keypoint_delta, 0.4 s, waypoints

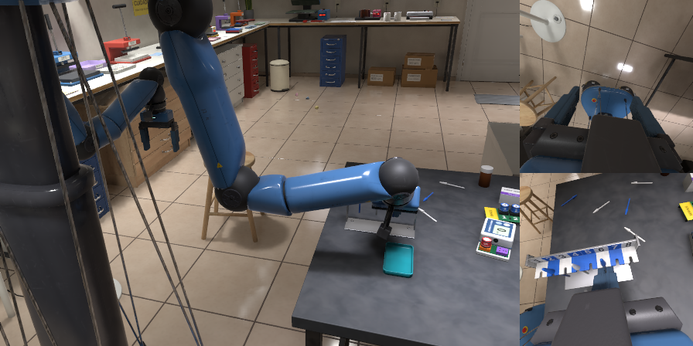R 296 515 879, 22 70 67, 95 0 -31, 3. L -346 499 1318, 0 100 0, 97 0 -23, 94. Base. Camera 581, -2 42 91, 100 4 0

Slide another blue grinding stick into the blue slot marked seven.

R499496489504500499496500502 B500500500
